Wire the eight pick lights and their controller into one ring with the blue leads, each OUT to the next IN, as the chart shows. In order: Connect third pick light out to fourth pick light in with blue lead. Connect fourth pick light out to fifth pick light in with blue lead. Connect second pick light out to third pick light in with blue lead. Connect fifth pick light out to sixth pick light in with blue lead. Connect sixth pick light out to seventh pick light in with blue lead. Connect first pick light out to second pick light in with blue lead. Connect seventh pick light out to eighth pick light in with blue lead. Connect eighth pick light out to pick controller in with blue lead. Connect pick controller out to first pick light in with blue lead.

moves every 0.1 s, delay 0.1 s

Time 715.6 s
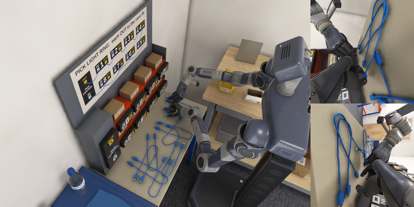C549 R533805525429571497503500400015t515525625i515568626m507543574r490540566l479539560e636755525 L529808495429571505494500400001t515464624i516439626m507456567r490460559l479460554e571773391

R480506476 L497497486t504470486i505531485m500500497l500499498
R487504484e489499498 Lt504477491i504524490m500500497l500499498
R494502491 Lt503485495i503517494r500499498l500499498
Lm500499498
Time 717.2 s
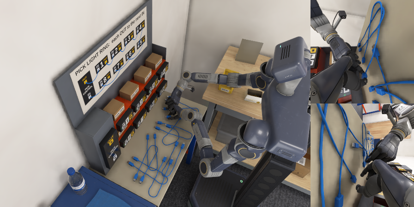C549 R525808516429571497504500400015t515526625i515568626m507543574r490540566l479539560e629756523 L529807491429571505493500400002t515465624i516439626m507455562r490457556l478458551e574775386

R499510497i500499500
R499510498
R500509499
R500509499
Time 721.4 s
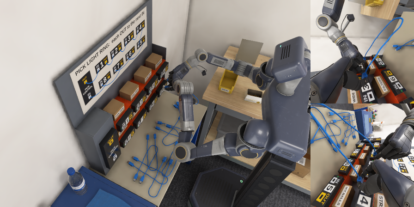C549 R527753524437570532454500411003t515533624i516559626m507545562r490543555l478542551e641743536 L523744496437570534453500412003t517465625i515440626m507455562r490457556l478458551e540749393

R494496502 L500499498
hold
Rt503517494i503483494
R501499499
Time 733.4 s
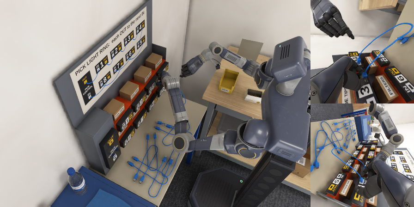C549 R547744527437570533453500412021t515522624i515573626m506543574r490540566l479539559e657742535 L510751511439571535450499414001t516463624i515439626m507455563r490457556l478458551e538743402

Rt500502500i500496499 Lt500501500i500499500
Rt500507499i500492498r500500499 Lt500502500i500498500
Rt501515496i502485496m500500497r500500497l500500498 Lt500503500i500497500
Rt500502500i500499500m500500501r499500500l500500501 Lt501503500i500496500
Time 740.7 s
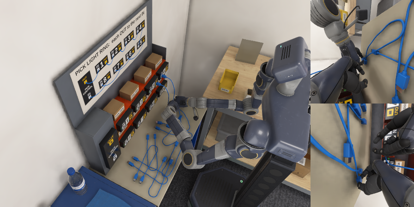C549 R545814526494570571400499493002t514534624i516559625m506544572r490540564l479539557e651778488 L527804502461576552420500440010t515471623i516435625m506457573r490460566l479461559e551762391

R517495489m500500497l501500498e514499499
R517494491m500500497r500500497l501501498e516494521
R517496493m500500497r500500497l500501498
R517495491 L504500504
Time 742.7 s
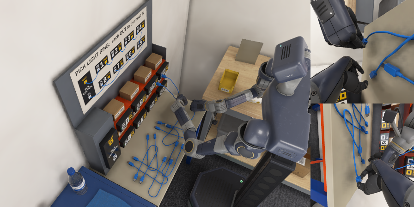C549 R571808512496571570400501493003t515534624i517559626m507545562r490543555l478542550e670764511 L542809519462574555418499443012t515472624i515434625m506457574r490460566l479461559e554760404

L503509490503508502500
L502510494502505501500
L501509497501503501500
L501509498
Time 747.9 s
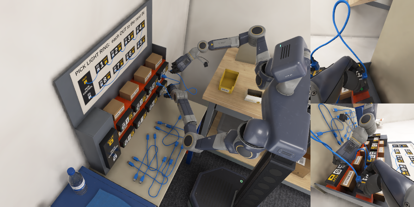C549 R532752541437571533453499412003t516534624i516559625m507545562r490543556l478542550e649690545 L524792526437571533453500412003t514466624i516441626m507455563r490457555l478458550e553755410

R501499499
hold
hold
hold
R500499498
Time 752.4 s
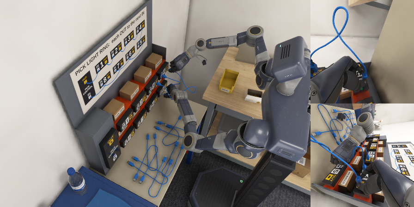C549 R530750542437572531455499411003t515534625i516559626m507545563r490543555l478542551e646691545 L524792525437571533453500411003t514466624i516441626m507455563r490457555l478458550e553755410

R499498499500500500500
R496499500502498499500
R495499501504496498500
R495499502505494498500e489504500
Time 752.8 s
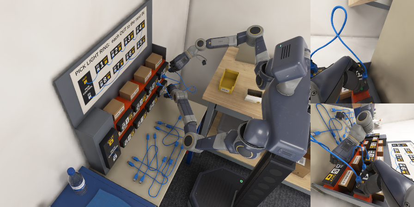C549 R529750542438572531454499411003t515534625i516559626m507545563r490543555l478542551e645690545 L524792525437571533453500411003t514466624i516441626m507455563r490457555l478458550e553755410

R494498503505494498500e488509501
R493498504504496498500t502520492i503481492e489507500
R492499506502498499500t502524491i504477490
R492499507502499500500t501527489i504474488
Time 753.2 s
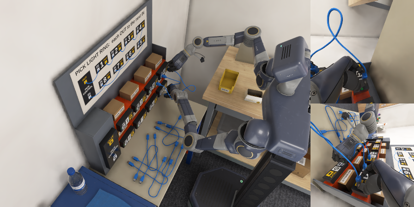C549 R528750543438572531461506408003t518534624i517559626m507545563r490543555l478542551e641691545 L524792525437571533453500412003t514466624i516441626m507455563r490457555l478458550e553755410

R493499507t501529488i506471486
R492500508t501532485i507468483
R491499508t501533484i507466482
R490498507
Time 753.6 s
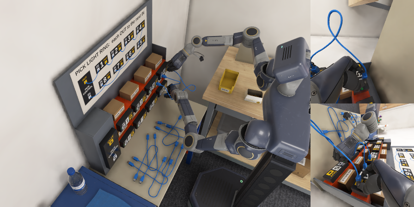C549 R527749544438573530463507407002t519535624i516559625m507545563r490543555l478542551e639692544 L524792525437571533453500411003t514466624i516441626m507455563r490457555l478458550e553755410

R491499508
R492500508
R495501505499503502500
R497501501497506503500
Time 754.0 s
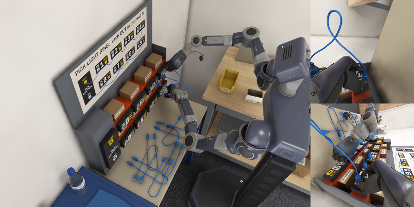C549 R527749544438573530464507407001t521536624i516560626m507545563r490543555l478542551e638692544 L525792525437571533453500412003t514466624i516441626m507455563r490457555l478458550e553755410

R499502498496507504500
R501501497496507504500
R501500497497505502500
hold
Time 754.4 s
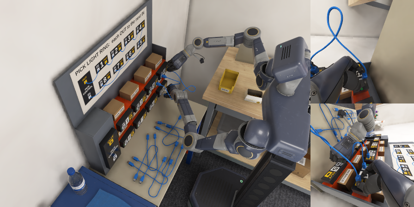C549 R527750543438572531456501410001t519536624i516560626m507545563r490543555l478542551e642693545 L524792526437571533453500411003t514466624i516441626m507455563r490457555l478458550e553755410

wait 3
Rt501518493i503482493
Rt501500500i500499500
Rt500499500i500501500
Rt500498500i500503500
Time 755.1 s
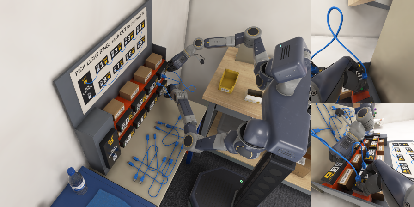C549 R527750543438572532454500411003t518535624i515560626m507545563r490543555l478542551e643692545 L524792525437571533453500411003t514466624i516441626m507455563r490457555l478458550e553756410

Rt500497500i500503500
Rt499493500i500508500m500500502r500499502l500499501
Rt498492500i500506500m500497504r500498506l501498505
Rt497495500m500499507r500499504l500499503
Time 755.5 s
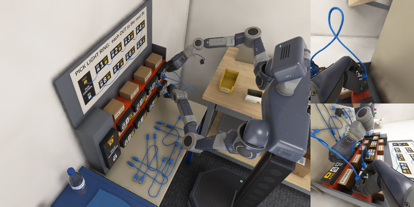C549 R527750543438572531454500411010t518530624i515565626m507545563r490543556l478542551e643693545 L524792525437571533453500411003t514466624i516441626m507455563r490457555l478458550e553756410

Rm500500506r500497504l501498505
Rm499500506r500499505l500500503
Rm500500502
Rm500500502l500500502
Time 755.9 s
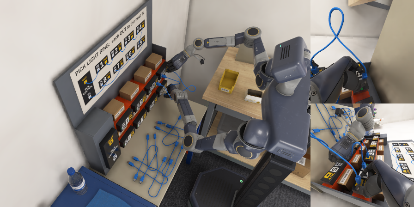C549 R527750543438572531454500411016t515525624i516569626m507543571r490540562l478540557e643693545 L524792525437571533453500411003t514466624i516441626m507455563r490457555l478458550e553756410

Rm500500502r500500502
hold
Rm500500502l501500501
Rm500501501
R501500498500501501500
R502502497500502502500l500499501
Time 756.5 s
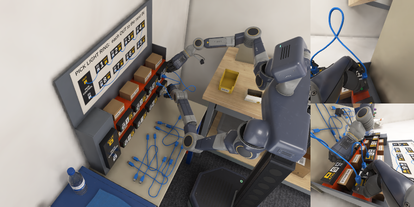C549 R527750543438572532454499411016t515525624i516569626m506543574r490540566l479540559e643693545 L524792525437571533453500411003t514466624i516441626m507455563r490457555l478458550e553756410

R503503496500503502500
R503503496500503501500
R502502497500502501500
hold
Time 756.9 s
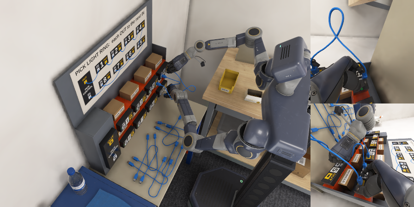C549 R528751542438571534451498413016t515525624i516569626m506544574r490540566l479539560e645693545 L524792525437571533453500412003t514466624i516441626m507455563r490457555l478458550e553756410

hold
hold
Rt500505500i500494500
hold
Rt500505500i500493500
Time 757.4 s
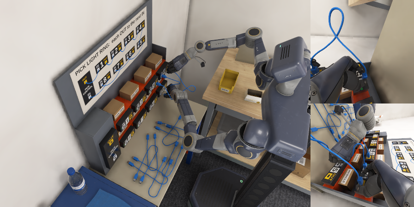C549 R528752542438571534450498413013t515527624i516566626m506544574r490540566l479539560e645693545 L524792525437571533453500411003t514466624i516441626m507455563r490457555l478458550e553756410

Rt499504500i500493500
Rt499504500i500493500
Rt500504500i501493500
Rt501506498i502491497l500500499
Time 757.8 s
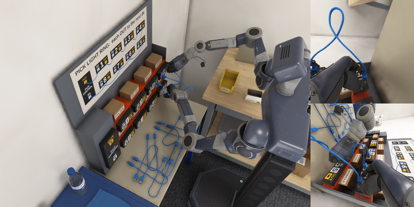C549 R528752542438571534450498413005t515531625i515560627m506544574r490540566l479539560e645693545 L524792525437571533453500411003t514466624i516441626m507455563r490457555l478458550e553756410

Rt502519493i504479491m500500497r500500498l501501498
Rt504531486i506469483r500500497l501500497
Rt504535484i506467482m500500497l501501497
Rt504535484i506467482m500500497r500500497
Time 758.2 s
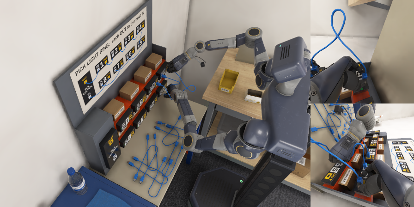C549 R528752542438571534450498413003t515532624i517557626m506544572r490540564l479539558e645693545 L524792525437571533453500411003t514466624i516441626m507455563r490457555l478458550e553756410

Rm500500497r500500497l500500498
Rm500500497r500500497l500500498
Rt505534484m500500497r500500497l500500498
hold
Rm500500497r500501497l500501498
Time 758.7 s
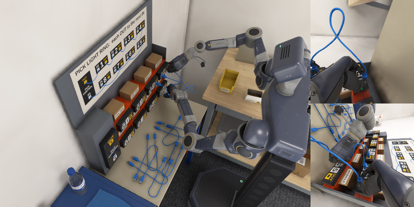C549 R528752542438571534450498413003t515533624i516557626m507544567r491540560l479540554e645693545 L524792525437571533453500411003t514466624i516441626m507455563r490457555l478458550e553756410

hold
R500498498501499499500m500500497l500501498
R500498498502498498500r499501499
R500498499502496498500
R500499499502496498500
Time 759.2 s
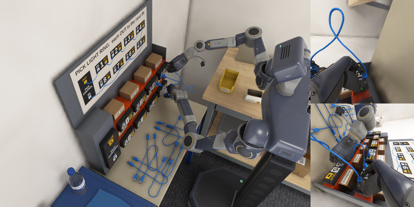C549 R528751542438571534452500412003t515533624i516557626m507544564r490541557l478541552e644692545 L524792525437571533453500412003t514466624i516441626m507455563r490457555l478458550e553756410

R499498500503496498500t505534484m500501499r500501499l500501499
R497498502504495497500
R495498504504495498500
R493498506
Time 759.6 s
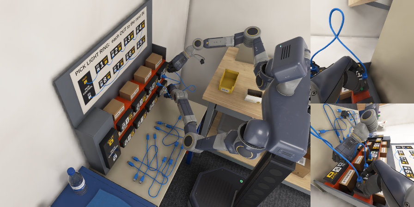C549 R528751543439572532459506409003t517533624i516557626m507545563r490542556l478542551e642692545 L524792525437571533453500412003t514466624i516441626m507455563r490457555l478458550e553756410

R492498507501500500500
R493499508
R492499508t500533484i507466481r500501500
R491497507
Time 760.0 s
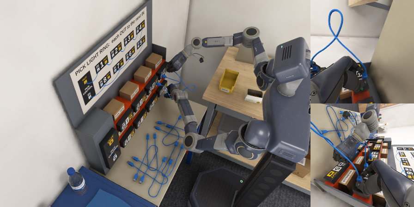C549 R527751543439573531461507408003t519534624i516558626m507545563r490542556l478542551e639692544 L524792525437571533453500411003t514466624i516441626m507455563r490457555l478458550e553756410

R493497506501501501500
R494498507
R496499506500502502500
R498499502499504503500
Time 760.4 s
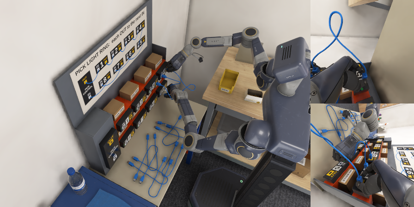C549 R526751544439573531461507408002t519534624i516558626m507545563r490543556l478542551e638693544 L524792525437571533453500412003t514466624i516441626m507455563r490457555l478458550e553755410

R500500499497506503500
R503500497495507504500
R503499496496506503500
R502499496t504533485
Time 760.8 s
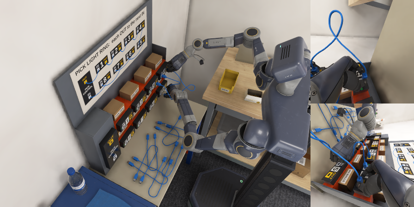C549 R527751543438572532454500411003t516534624i516558626m507545563r490543556l478542551e642693545 L524792526437571533453500411003t514466624i516441626m507455563r490457555l478458550e553756410

hold
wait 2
Rt506534484
L502498498
hold
